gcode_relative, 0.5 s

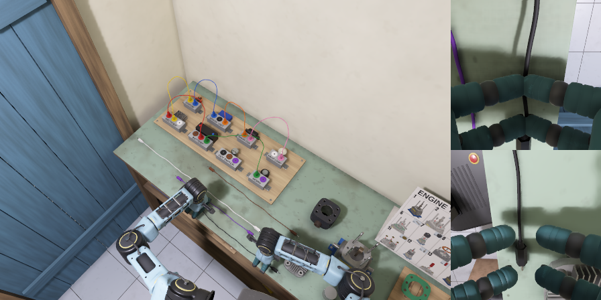R 361 54 43, -2 -7 -100, 96 -27 0, 13, tips 19 -15 109, 19 15 109, -19 15 109, -19 -14 109. L 457 403 15, 2 6 -100, -96 28 0, 0, tips 19 4 109, 19 -7 110, -19 -5 110, -19 5 110. Base. Camera 6 34 1408, 47 23 -85, 39 -92 -3

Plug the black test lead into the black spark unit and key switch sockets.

T1 G91 G1 X-0.5 Y1.5 Z-3.3 A0.0 B0.0 C-0.2 S13.6
T2 G91 G1 X0.4 Y2.2 Z0.2
